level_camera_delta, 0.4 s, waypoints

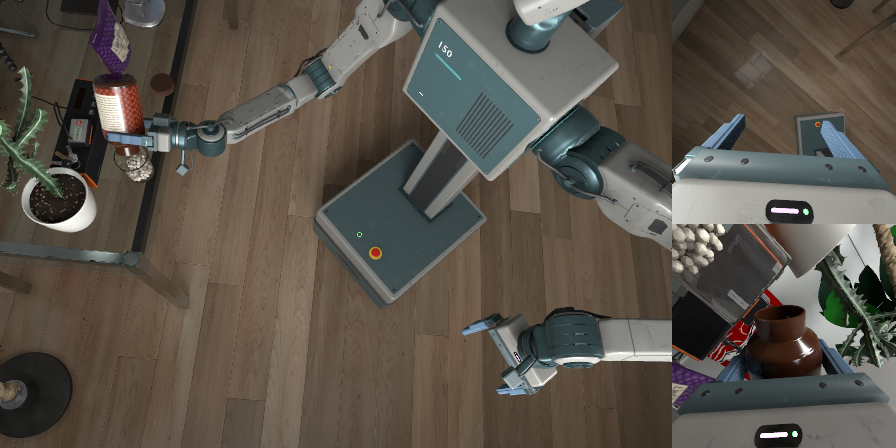R -389 1076 569, -100 -10 2, 5 -64 -76, 89. L 382 909 46, -25 96 -9, -50 -5 87, 110. Camera 1987, 10 94 31, 99 -11 0

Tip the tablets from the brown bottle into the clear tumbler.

R507493506460499494490 L500500500500500500500
